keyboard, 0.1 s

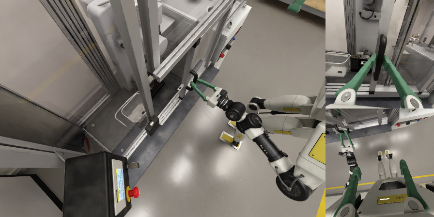R 460 328 534, 2 100 -2, 60 0 80, 124. L 162 686 428, -73 3 68, 68 -1 73, 17. Camera 1661, -1 93 38, 100 1 0

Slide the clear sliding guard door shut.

L> a14 s18 q1 x6
